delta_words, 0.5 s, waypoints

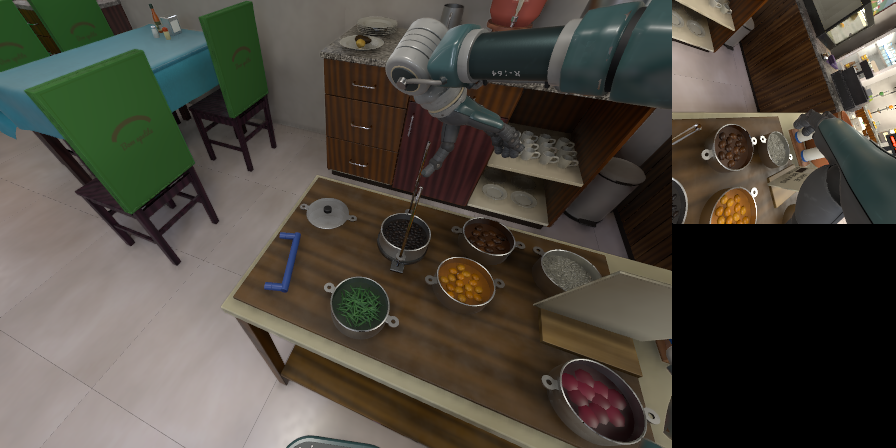R 242 320 424, 16 95 -26, 95 -8 31, 96, tips 15 -32 110, 22 125 110, 4 126 112, -12 127 108, -29 120 90. Base. Head 7 49. Camera 602, 0 75 66, 100 0 0

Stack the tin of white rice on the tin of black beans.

R right 184 down 60 near 56 ccw 2 tipleft 6t500500500i500501500m500500501r500500500l499502498 B500500500
